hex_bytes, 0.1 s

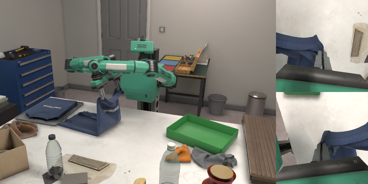R -124 611 1691, 31 94 -15, -43 0 -90, 4. L -212 610 1511, 25 96 -11, -42 1 -91, 4. Base. Camera 1687, 1 35 94, 100 -2 0

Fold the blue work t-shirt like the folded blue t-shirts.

7EA7FF7C97FF819800FD87E48007C98058107FDFB0800800800
